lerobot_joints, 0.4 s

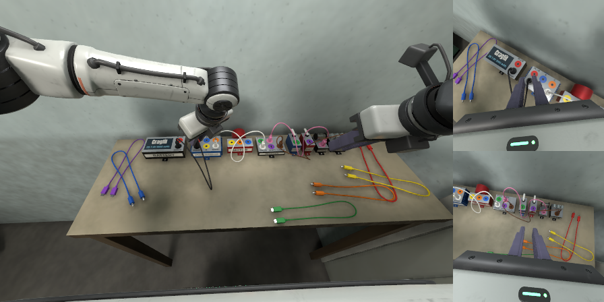R joints 85 79 -68 139 79 -88 59, 408 -294 1037, 47 0 -88, 1 -100 0, 21. L joints 102 10 -107 93 76 -91 123, 522 80 958, 38 33 -87, 64 -77 -1, 21. Torso joints 373. Base. Head -2 50. Camera 147 -3 1338, 65 -3 -76, -4 -100 0
{"right_j1.pos": 85.2, "right_j2.pos": 78.7, "right_j3.pos": -67.7, "right_j4.pos": 138.8, "right_j5.pos": 78.5, "right_j6.pos": -87.9, "right_j7.pos": 58.8, "right_grip.pos": 16, "left_j1.pos": 101.9, "left_j2.pos": 10.4, "left_j3.pos": -106.7, "left_j4.pos": 93.4, "left_j5.pos": 75.6, "left_j6.pos": -91.3, "left_j7.pos": 122.8, "left_grip.pos": 16, "t1.pos": 372.7, "forward.pos": 0.0, "left.pos": 0.0, "turn_left.pos": 0.0, "pan.pos": -2.3, "tilt.pos": 49.8}

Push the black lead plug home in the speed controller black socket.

{"right_j1.pos": 85.0, "right_j2.pos": 78.8, "right_j3.pos": -67.8, "right_j4.pos": 138.9, "right_j5.pos": 78.3, "right_j6.pos": -87.7, "right_j7.pos": 58.9, "right_grip.pos": 16, "left_j1.pos": 100.5, "left_j2.pos": 9.6, "left_j3.pos": -108.7, "left_j4.pos": 93.2, "left_j5.pos": 74.3, "left_j6.pos": -89.4, "left_j7.pos": 124.4, "left_grip.pos": 16, "t1.pos": 374.0, "forward.pos": 0.0, "left.pos": 0.0, "turn_left.pos": 0.0, "pan.pos": -2.3, "tilt.pos": 49.7}
